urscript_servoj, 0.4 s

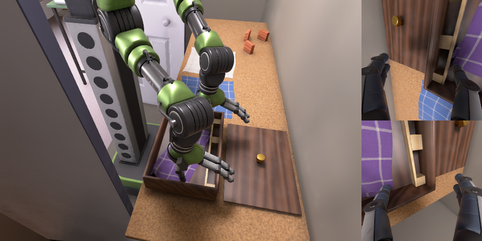R joints 45 -7 92 -9 -90 -44, 361 -463 897, 50 -3 -87, 87 1 50, 126, tips 0 -75 145, 12 74 146, -12 74 146. L joints -59 26 48 9 -75 55, 404 -245 899, 53 -8 -84, -85 0 -53, 126, tips 0 74 146, 12 -74 146, -12 -74 146. Torso joints 833. Base. Camera 354 -759 1451, -14 66 -74, 98 20 0
servoj([0.7904, -0.1256, 1.5971, -0.1485, -1.5753, -0.7675]) # right
rq_move(0) # right
set_thumb([0.000, -0.075, 0.145]) # right
set_index([0.012, 0.074, 0.146]) # right
set_middle([-0.012, 0.074, 0.146]) # right
servoj([-1.0379, 0.4611, 0.8313, 0.1539, -1.3112, 0.9538]) # left
rq_move(0) # left
set_thumb([0.000, 0.074, 0.146]) # left
set_index([0.012, -0.074, 0.146]) # left
set_middle([-0.012, -0.074, 0.146]) # left
set_torso([0.833])
set_base([0.000, 0.000, 0.0000])

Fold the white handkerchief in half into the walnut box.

servoj([0.7915, -0.1807, 1.7681, -0.1822, -1.7425, -0.8042]) # right
servoj([-1.0952, 0.3916, 1.0692, 0.2041, -1.5367, 1.0611]) # left
set_thumb([0.000, 0.075, 0.145]) # left
